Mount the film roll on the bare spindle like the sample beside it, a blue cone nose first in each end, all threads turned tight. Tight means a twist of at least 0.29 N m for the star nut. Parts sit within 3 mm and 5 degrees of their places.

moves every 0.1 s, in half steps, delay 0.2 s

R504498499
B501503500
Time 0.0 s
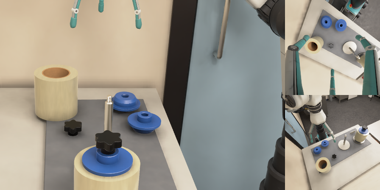C525 R479589552500600500519500402175t500404700i583548700m417548700e531533623

B503510500
B506521499
R503498489 B510532498
B513543498
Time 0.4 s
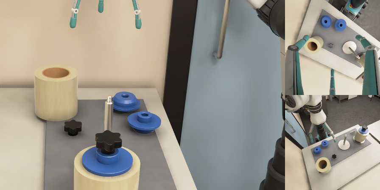C525 R479589551500600499519499402175t500404700i583548700m417548700e531533622

B515551498
B517558497
B519562497
B521565497
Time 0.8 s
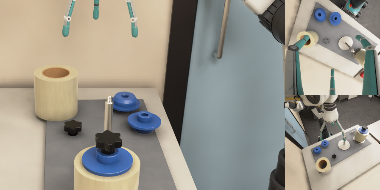C525 R477589535500600500518500402175t500404700i583548700m417548700e529532604

B521567497
B521567497
B520566497
B519563497
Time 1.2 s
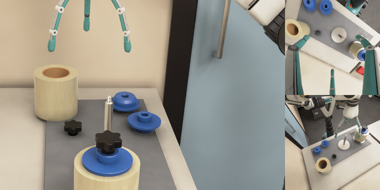C525 R473589505500600500517500401175t500404700i583548700m417548700e527533578

B517558497
B515551498
B513542499
B510533499
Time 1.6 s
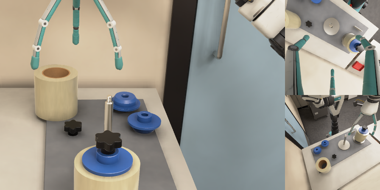C525 R470589479500600500516500401175t500404700i583548700m417548700e524533553

B507522499
B504512499
hold
hold
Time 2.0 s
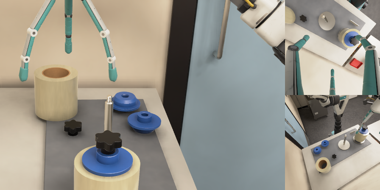C525 R469589467500600500516500401175t500404700i583548700m417548700e523533539

hold
hold
hold
hold
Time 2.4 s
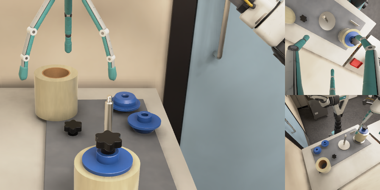C525 R468589468500600500516500401175t500404700i583548700m417548700e522533538

hold
hold
hold
hold
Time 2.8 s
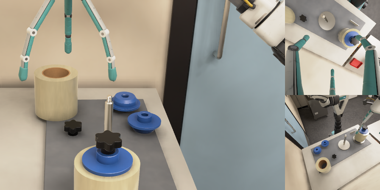C525 R469589467500600500516500401175t500404700i583548700m417548700e522533537

R505504509t500503500i497499500m503499500
R510510524501498502500t500509500i492496500m508496500
R518524553501496502500t500512500i490494500m510494500
R524536580499494503500t500511500i491494500m509494500
R532548603499492504500t500511500i491494500m509494500
R534556617499490504500t500511500i491495500m509495500
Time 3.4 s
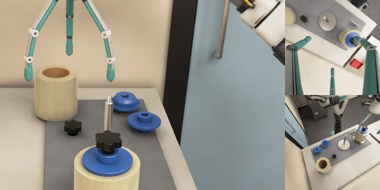C525 R469590469500600500516500401165t500411700i577545700m423545700e523533541

R536560623500488506500t500511500i491495500m510495500
R538560627500488506500t500511500i490495500m510495500
R538560627500486506500t500511500i490495500m510494500e559548622
R539560626502486506500t500510500i491494500m509494500
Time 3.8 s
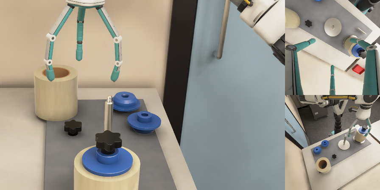C525 R474599488497600499522500402132t500428700i563536700m437536700e528538560

R539560626503484508500t500507500i491494500m509494500
R539560624503484508500t500501500i500499500m501500500
R538560627503484508500t500503500i496498500m504498500
R538560627503484508500t500500499i501501500m499501500
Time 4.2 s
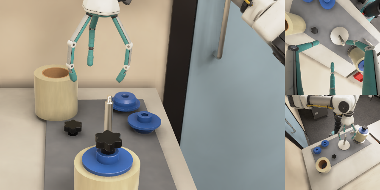C525 R478608506494600499528501404107t500440700i552530700m448530700e538546579

R538562627503484508500
R538562627503484508500t500499500
R539562626503484509500
R538560627503484509500
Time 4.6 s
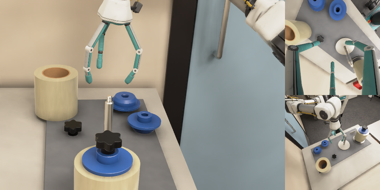C525 R484619529489599499537503407103t500442699i550529700m450529700e551558595

R538560627503484509500
R538560627503486508500
R539562626504486507500
R537564625504488505500
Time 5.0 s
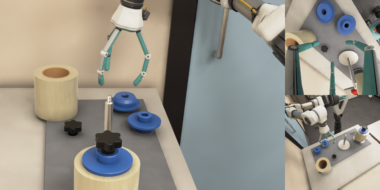C525 R489629549483599498545506411104t500442699i551529700m450529700e567574607

R536566621504488505500e600602516
R534568615504490505500
R529566594502492506500
R523560570501494504500
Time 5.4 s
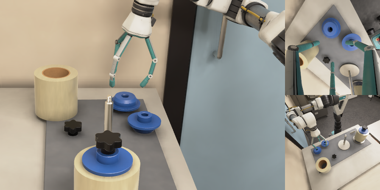C525 R494638567481598498551508414104t500442699i551529700m450529700e584590612

R514546544
R508532523503498501500
R505518509
R503510501
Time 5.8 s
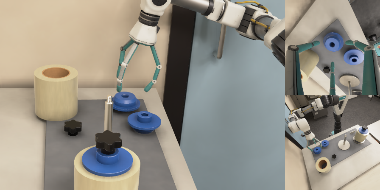C525 R498650583478598498555510417104t500442699i551529700m450529700e595601612

hold
hold
hold
hold
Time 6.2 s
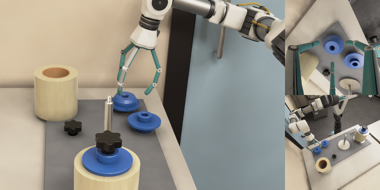C525 R498652584478598498555511417104t500442699i551529700m450529700e596602612

hold
hold
R505494496
R504494494
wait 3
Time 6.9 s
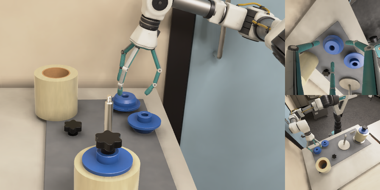C525 R498652584478598498555511417104t500442699i551529700m450529700e597602612

R502510499t500502500i499500500m501499500
R502524499i499499500e508514497
R502544499t500509500i489494500m511494500e509516497
R504556499t500502500i499499500m501499500e511518496
R503550497t500504500i495497500m505497500
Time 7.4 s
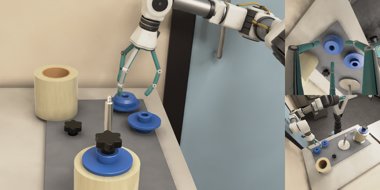C525 R498653584478598498555511417102t500443699i550529700m450529700e597602612

R503538497t500497500i503502500m497502500
R501520497
R502510499
R502504499
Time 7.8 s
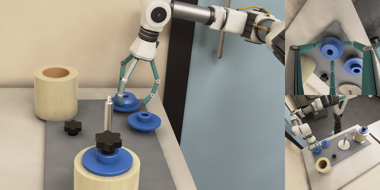C525 R498662584478598498555511417091t500448700i545526700m456526700e598604612

hold
hold
hold
Rt500503500i498499500m502499500
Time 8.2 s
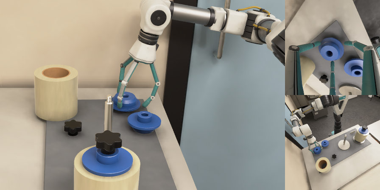C525 R498663584478598498555511417096t500446699i547527700m453527700e598604612

Rt500505500i496498500m504498500
Rt500505500
Rt500505500i496498500m504497500
Rt500505500i496497500m504497500
Rt500505500i496497500m504497500
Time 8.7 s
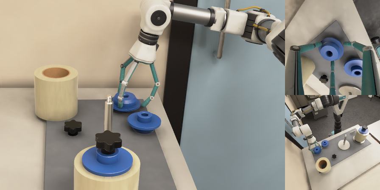C525 R498664584478598498555511417087t500451700i544525700m457525700e598604612

Rt500501500i496497500m504498500
Rt500499500i496498500m500500499
Rt500506499i493496499m507496499
Rt500513498i486492497m514492497
R501494497t500518497i480488496m522488496
R503484497t500516498
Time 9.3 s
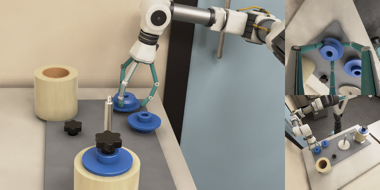C525 R498664584478598498555511417078t500454699i539522700m460523699e598604612

R503468497
R502436493i480489496m520487496
R500404487e484486503
R499380471e470476504
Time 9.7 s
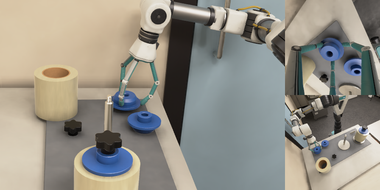C525 R498662584478598498555511417076t500456699i539522699m461524699e598604612

R499368452e457464504
R497374427e442446502
R495384407
R493402389
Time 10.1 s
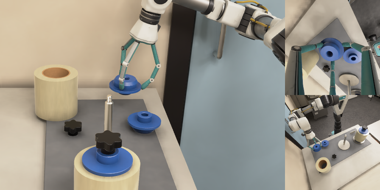C525 R498644580478597498555511417076t500456699i538522699m461523699e594600612

R491416377
R493428370
R492434366e421412478
R491436364e421406471
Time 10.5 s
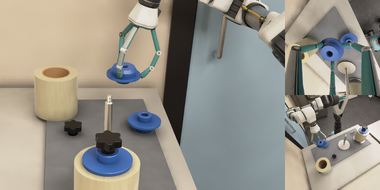C525 R496629563478598499555511417076t500456699i538522699m461523699e582589612

R490436362e420400463
R493436363
R491436364i480490496m520486496
R491436364
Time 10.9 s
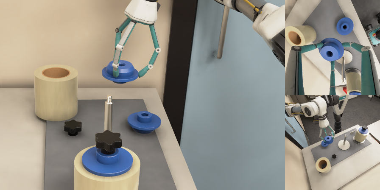C525 R494620542478598499555511417076t500456699i538522699m461523699e569573607

R491436364
R493440363e426414423
R493448365e434420421
R494464380
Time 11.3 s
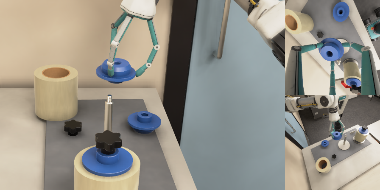C525 R492610521478598499555511417076t500456699i538523699m461523699e555557597

R495482403m520488496
R498498435
R501506464
R503508484
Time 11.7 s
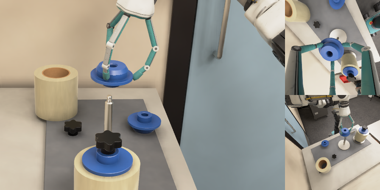C525 R491605502478598499555511417076t500456699i538523699m461523699e544545584

hold
hold
R501498497
hold
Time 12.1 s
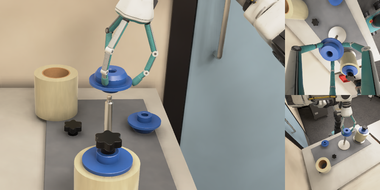C525 R491607499478598499555511417076t500456699i538523699m461523699e542544581

hold
R502508499
R503522501
R503540501
R503554501
R502562499
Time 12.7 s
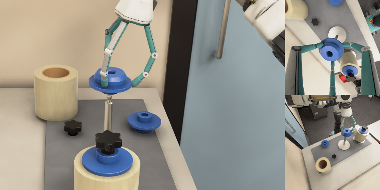C525 R491608499478598498555511417076t500456699i538523699m461523699e542544581

R501566497e495524510
R503578497e492526509
R504588499e490532509
R504600499e488536508
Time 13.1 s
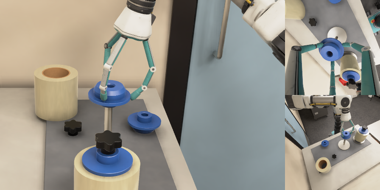C525 R490616500478598498555511417076t500456699i538523699m461523699e540548582

R502606499e485540507
R504602499499500503500e487538504
R504598499499500504500
R504594499500500506500
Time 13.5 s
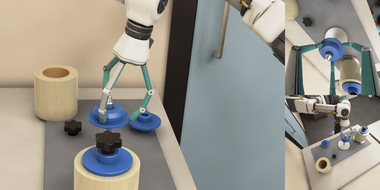C525 R490633500478598499555511417076t500456699i538523699m461523699e538552583

R504590499501500508500
R504578499
R504564499t500514498m521487496
R504548499
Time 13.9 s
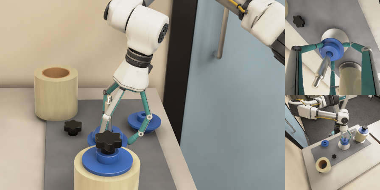C525 R490647500476597498555512417076t500457699i538523699m461524699e535558582

R501534497
R501518497e499506503
R501508497e501502504
R502502499e504502505
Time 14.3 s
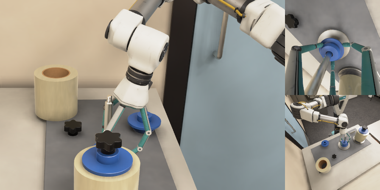C525 R491658500475597498554513417076t500457699i538523699m461524699e533561582

Re504504505
hold
hold
R501498497
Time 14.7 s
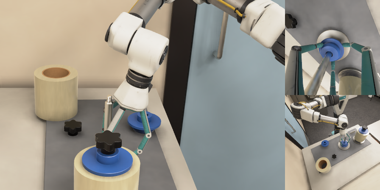C525 R491660500474597498554513417076t500456699i537523699m462525699e533561582

Ri481488497m519485496
Rt500507499i491494499m510492499
Rt500501500i500501500m500501500
R501496497t500499500i501501500m499501500
R501492497t500499500i501501500m499501500
R502484499t500498500i501501500m498500500
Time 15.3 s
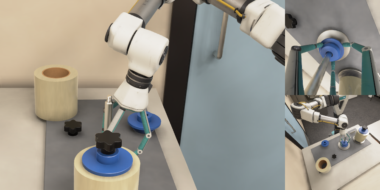C525 R491660500474597498554513417079t500455699i539524699m461526699e533561581

R504474499t500497500i502501500m498501500
R504454499t500491500i507504500m493503500
R503426497t500487500i512505500m488505500e521478514
R501396497t500484500i515507500m485506500e528468516
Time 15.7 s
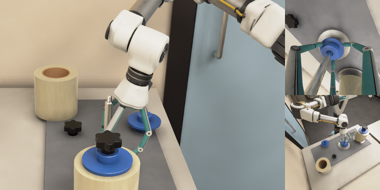C525 R490658500474597498554513417084t500452699i541525699m458527699e533561582

R503374497t500484500i515508500m485507500e532460515
R502362499500496500500t500484500i515508500m485508500e534460514
R501356502501492497500t500484500i515508500m485508500e533460510
R490362516505484496500t500487500i511506500m489506500
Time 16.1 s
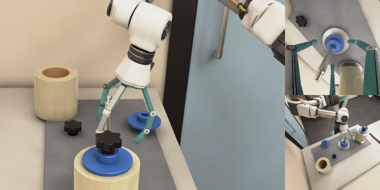C525 R490645500474596498554513417120t500434699i557533699m442534700e537556583

R476372537506476494500
R458398564508470493500
R442432591510464491500
R432466607510460491500e526526534
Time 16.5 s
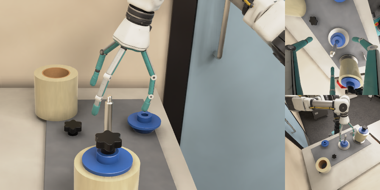C525 R488621503476597498562514423155t500416699i572542699m427542700e541550585

R426494613511456490500
R426508613511454490500
R428516612511452490500
R429520610510452491500
